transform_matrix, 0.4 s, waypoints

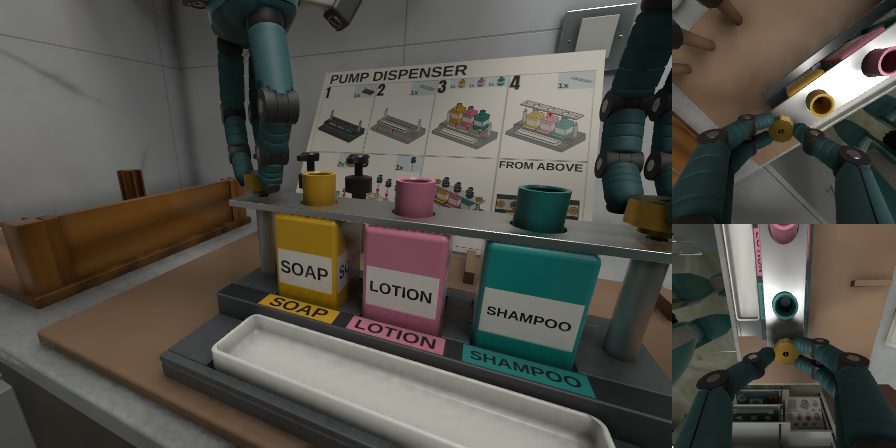R 350 -141 139, -1 1 -100, 95 -32 -1, 19, tips 0 -18 145, 12 18 146, -12 18 146. L 434 77 138, 0 0 -100, -86 -50 0, 19, tips 0 18 145, 12 -18 146, -12 -19 147. Base. Head 4 17. Camera 201 6 166, 95 6 -30, 6 -100 0
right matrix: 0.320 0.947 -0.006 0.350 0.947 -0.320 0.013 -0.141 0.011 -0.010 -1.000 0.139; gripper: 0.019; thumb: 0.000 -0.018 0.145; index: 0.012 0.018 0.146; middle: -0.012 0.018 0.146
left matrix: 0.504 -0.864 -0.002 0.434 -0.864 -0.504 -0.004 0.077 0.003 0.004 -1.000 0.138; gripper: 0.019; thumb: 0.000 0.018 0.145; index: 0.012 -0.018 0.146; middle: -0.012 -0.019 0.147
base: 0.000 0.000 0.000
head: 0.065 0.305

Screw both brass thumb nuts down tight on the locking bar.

right matrix: 0.900 0.436 -0.002 0.351 0.436 -0.900 0.012 -0.141 0.004 -0.011 -1.000 0.139; gripper: 0.004; thumb: 0.000 -0.008 0.141; index: 0.012 0.009 0.143; middle: -0.012 0.011 0.144
left matrix: -0.241 -0.971 -0.008 0.432 -0.971 0.241 -0.008 0.078 0.010 0.006 -1.000 0.137; gripper: 0.004; thumb: 0.000 0.011 0.142; index: 0.012 -0.013 0.144; middle: -0.012 -0.011 0.144
